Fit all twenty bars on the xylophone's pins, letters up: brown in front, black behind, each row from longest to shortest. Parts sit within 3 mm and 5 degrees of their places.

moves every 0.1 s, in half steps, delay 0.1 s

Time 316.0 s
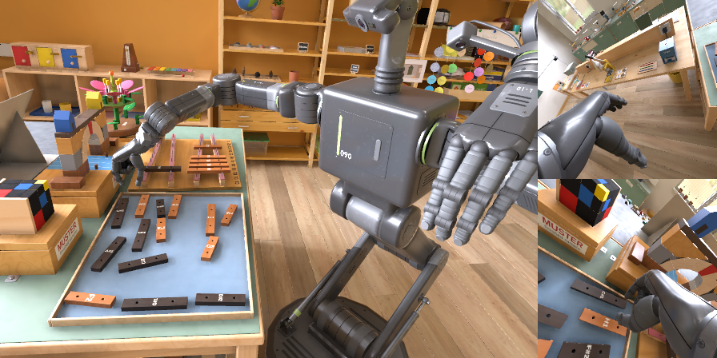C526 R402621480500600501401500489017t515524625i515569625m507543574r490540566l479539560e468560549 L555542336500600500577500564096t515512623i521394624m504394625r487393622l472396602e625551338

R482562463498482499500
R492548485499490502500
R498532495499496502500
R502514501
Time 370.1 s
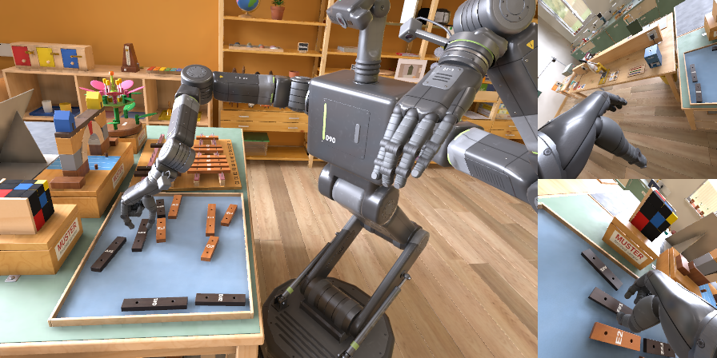C526 R422631448500600500401500488016t515525624i515569625m507544574r490541566l479539559e449552525 L550542365500600500576500564096t515512623i521394624m504394625r487393622l472396602e620551367

hold
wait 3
R500498504
hold
R500498504
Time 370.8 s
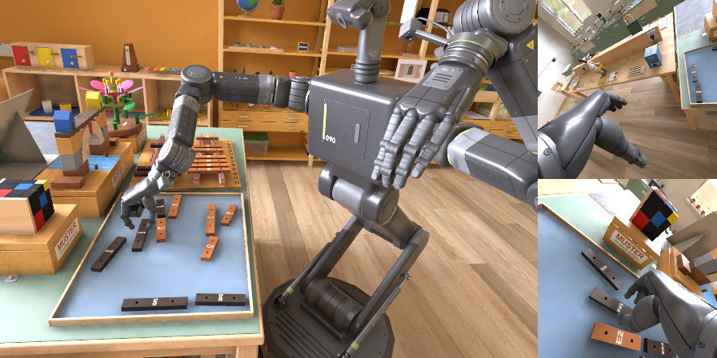C526 R422631448500600500401500488016t515525624i515569625m507544574r490541566l479539559e449553525 L550542365500600500576500564096t515512623i521394624m504394625r487393622l472396602e620551367

hold
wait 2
R501512503
R500524504
R501530503
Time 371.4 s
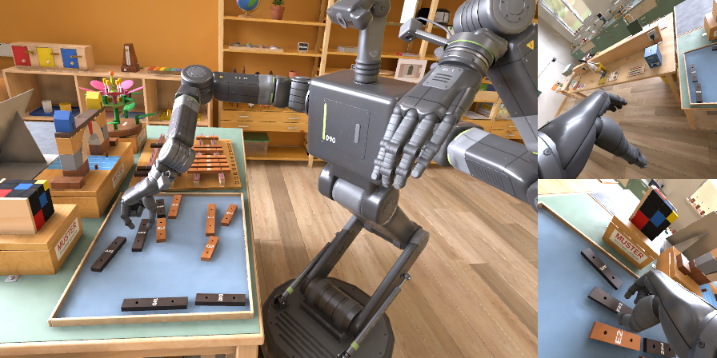C526 R422633449500600500401500488016t515525624i515569625m507544574r490541566l479539559e449554525 L550542365500600500576500564096t515512623i521394624m504394625r487393622l472396602e620551367

R501522503
R501512503
hold
hold
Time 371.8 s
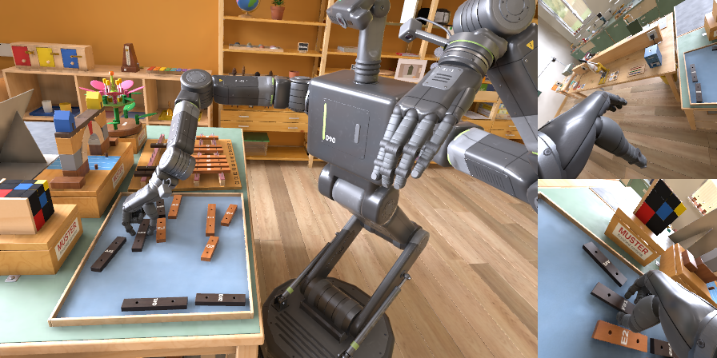C526 R422637449500600500401500488016t515525624i515569625m507544574r490541566l479539559e449556525 L550542365500600500576500564096t515512623i521394624m504394625r487393622l472396602e620551367

hold
Rt500505500i500495500
hold
Rt500505500i500495500
Rt500502500i501494500
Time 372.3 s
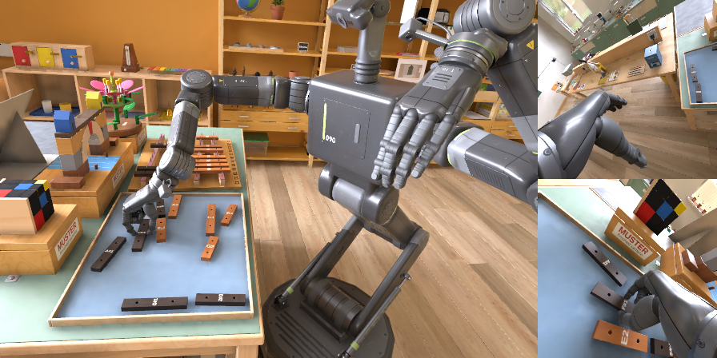C526 R422637449500600500401500488011t515528625i515566626m507544574r490541566l479539559e449556525 L550542365500600500576500564096t515512623i521394624m504394625r487393622l472396602e620551367

Rt500503499i500496499
Rt500505498i501495498m500500497r500500498l500501498
R500492500t501508498i501494498r500500497l500500497
R500480500m500500497
